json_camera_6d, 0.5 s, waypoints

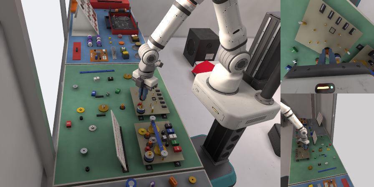R 11 12 1038, -10 77 63, 75 48 -46, 10. Base. Camera 730, 10 -77 -63
{"arm": {"position": [0.011, 0.012, 1.038], "rotation": [0.653, -0.431, 0.623, 0.751, 0.475, -0.458], "gripper": 0.010}, "base": [0.000, 0.000, 0.000]}

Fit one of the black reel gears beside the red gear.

{"arm": {"position": [0.011, 0.019, 1.045], "rotation": [0.653, -0.431, 0.623, 0.751, 0.475, -0.458], "gripper": 0.000}, "base": [0.000, 0.000, 0.000]}
